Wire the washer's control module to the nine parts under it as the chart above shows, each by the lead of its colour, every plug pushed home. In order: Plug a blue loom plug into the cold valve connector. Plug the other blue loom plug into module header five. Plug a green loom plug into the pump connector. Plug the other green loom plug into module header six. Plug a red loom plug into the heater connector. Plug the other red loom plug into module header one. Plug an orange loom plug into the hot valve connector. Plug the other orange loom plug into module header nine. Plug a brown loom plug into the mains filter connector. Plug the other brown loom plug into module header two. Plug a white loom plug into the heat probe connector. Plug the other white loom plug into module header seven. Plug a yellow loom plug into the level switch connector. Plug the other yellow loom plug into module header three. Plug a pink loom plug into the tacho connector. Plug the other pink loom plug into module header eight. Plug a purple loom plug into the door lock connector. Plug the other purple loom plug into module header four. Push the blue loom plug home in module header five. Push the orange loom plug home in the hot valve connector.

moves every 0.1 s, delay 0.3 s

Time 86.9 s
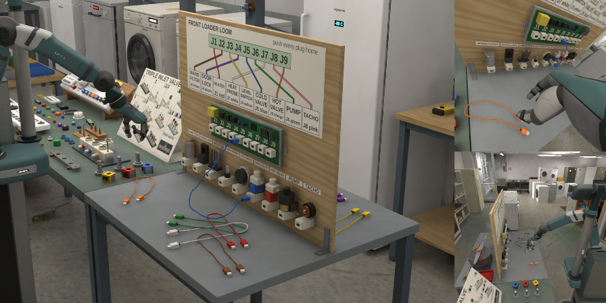C519 R416689836490595529595518474018t516524625i516570626m506544575e316591814

B508500499
B516500498
B525500497
B533500495
B540500494
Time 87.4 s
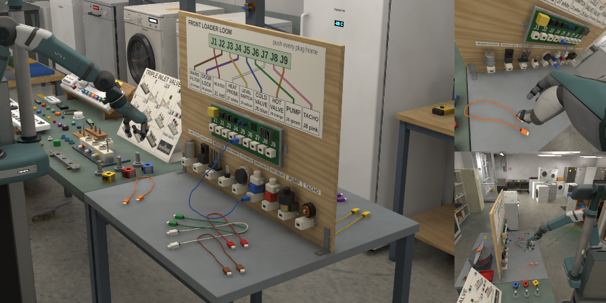C519 R416689836490595529595517474018t516524625i516570626m506544575e317591813

B547499494
B553499494
B559499496
B563500497
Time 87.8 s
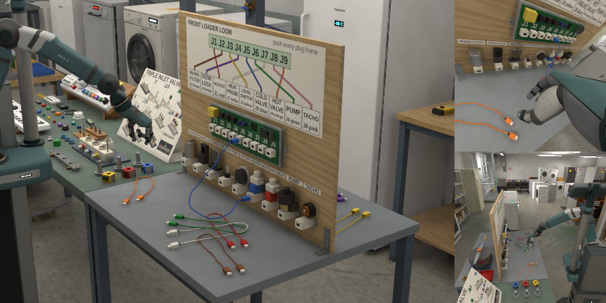C519 R422689822491595529595518473018t516524625i516570626m506544575e323591800

B566500496
B568499494
B570499494
B570499497
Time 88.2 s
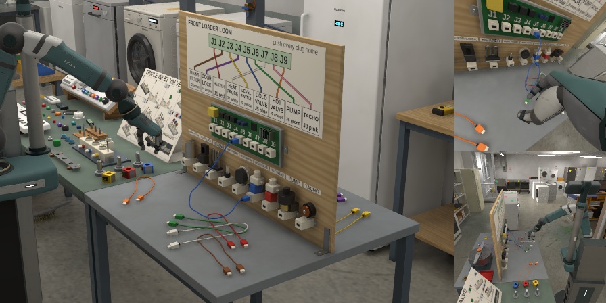C519 R432689801491595529594518472018t516524625i516570626m506544575e333591777

R500500500 B570500497
B568500496
B565500495
B561499495
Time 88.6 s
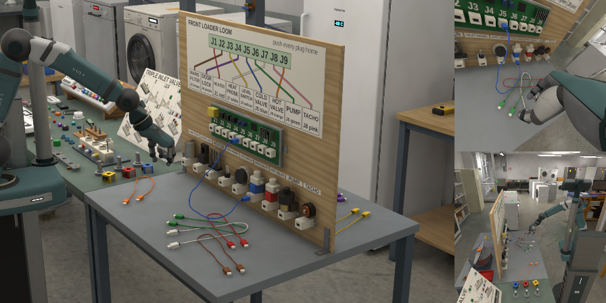C519 R445689772491595529594518470018t516524625i516570626m506544575e346591749

B556500496
B551500498
B544500498
B537500497
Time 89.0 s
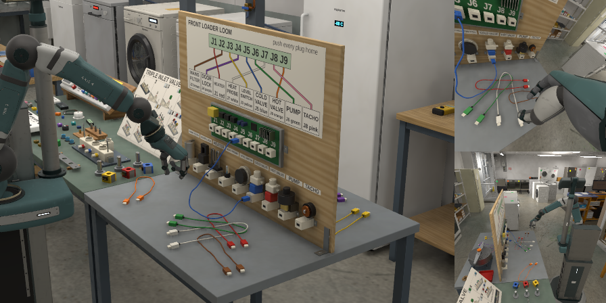C519 R458689740492595530593518469018t516524625i516570626m506544575e357591723

B529500498
B522500498
B513500499
B506500501
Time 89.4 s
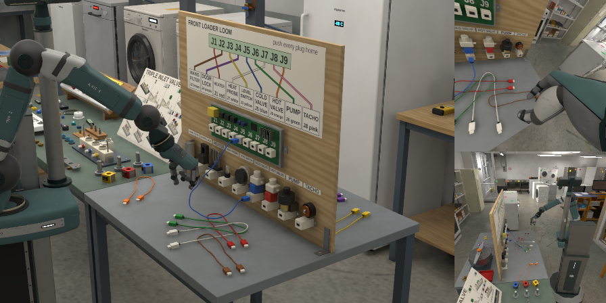C519 R466689721492595530593518468018t516524625i516570626m506544575e365591704

B506500508
B513500520
B523500533
R501500499 B533501544
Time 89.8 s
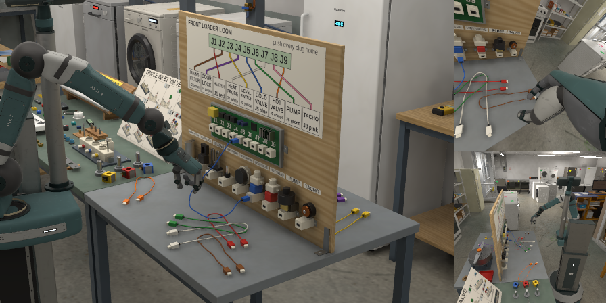C519 R469689714492595530593518468018t516524625i516570626m506544575e368591698

B541502555
B547502563
R500501500 B551503568
B555503574
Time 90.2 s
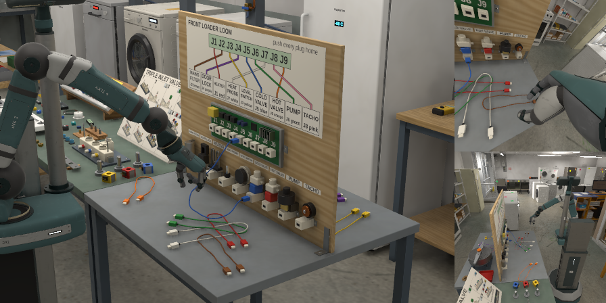C519 R471689718490595529596518476018t516524625i516570626m506544575e372591693

R500500501 B557504576
B557504577
B556504575
B553504570
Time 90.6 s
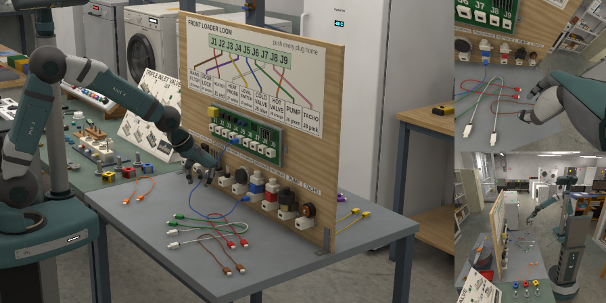C519 R476689725485595527598518494018t516524625i516570626m506544575e386591682

B548503563
B542502554
R499500500 B534502545
B526501536
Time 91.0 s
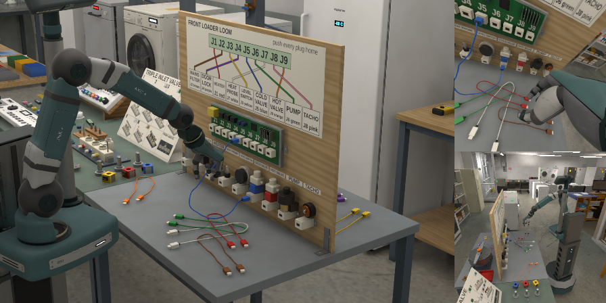C519 R481689737478595522597518519018t516524625i516570626m506544575e402591673

R499500500 B517501523
B508501510
R500499499
hold
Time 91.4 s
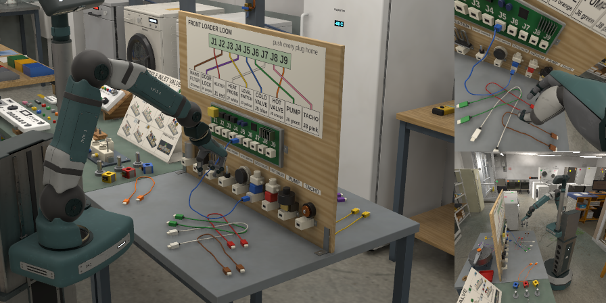C519 R483689744475595518593518532018t516524625i516570626m506544575e414591669

R500500500
hold
hold
hold
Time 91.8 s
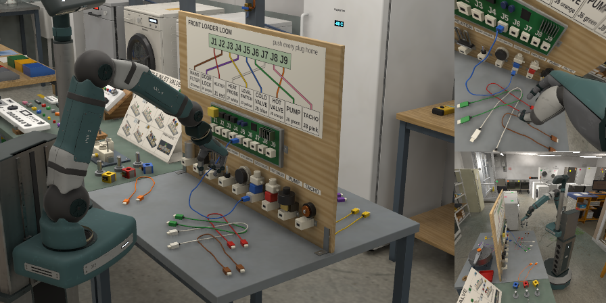C519 R483689745475595518592518534018t516524625i516570626m506544575e416591669

R494504509499494498500 B500500500
R488508520498487495500
R480513530498481493500
R473516537497477491500
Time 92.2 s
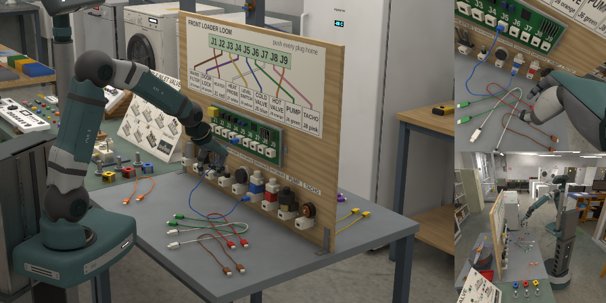C519 R483689745475595518592518534018t516524625i516570626m506544575e416591669

R469516540497474490500
R466517540497474490500
R463518539498474489500
R462519538499474489500
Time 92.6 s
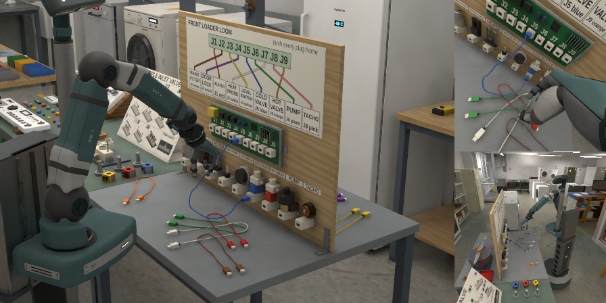C519 R476694756481598508582511557018t516524625i516570626m506544575e417593675

R463527533499477490500
R468535527499481492500
R480536516500489495500
R491531506501496498500
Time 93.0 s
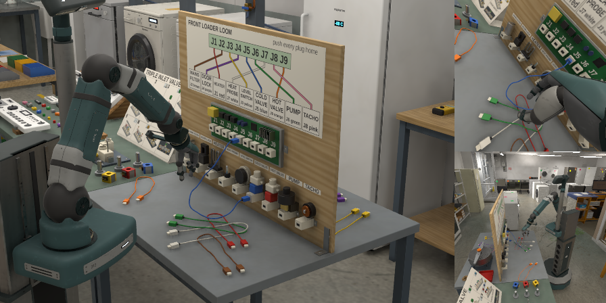C519 R465701771494600500558504581018t516524625i516570626m506544575e416597685

R497518501
R498506500500500500500
R499500500
hold
